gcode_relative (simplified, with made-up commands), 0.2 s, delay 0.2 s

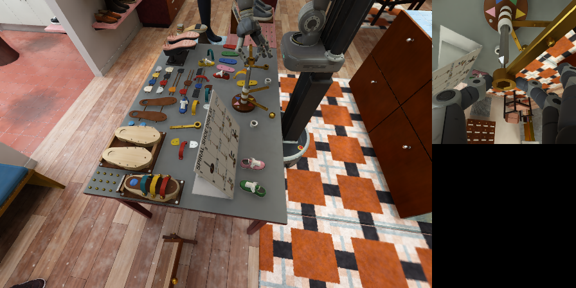R 380 178 319, -22 44 -87, -89 -45 0, 35, tips 0 -30 175, 30 98 175, 0 28 177, -30 94 176. Base. Camera 481 1066 858, 6 -54 -84, -100 -8 -1

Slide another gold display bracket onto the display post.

G91 G1 X0.7 Y0.0 Z-13.8 A-0.4 B0.0 C-0.5 S20.6
